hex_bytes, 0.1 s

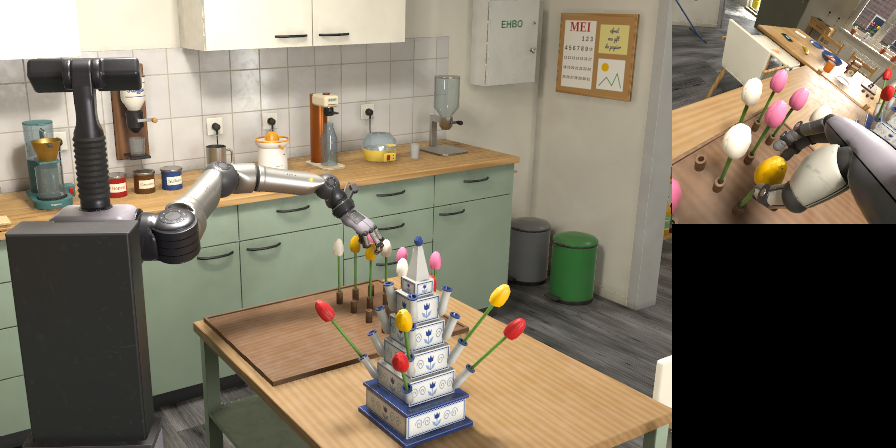R 90 646 1962, 25 94 25, 67 2 -74, 38, tips 13 13 105, 20 64 106, 5 63 106, -8 34 55. Base. Camera 833, 0 28 96, 100 1 0

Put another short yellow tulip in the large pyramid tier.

7F780181A800800800A2580080D8008007EC8008007E9800800800800800800800
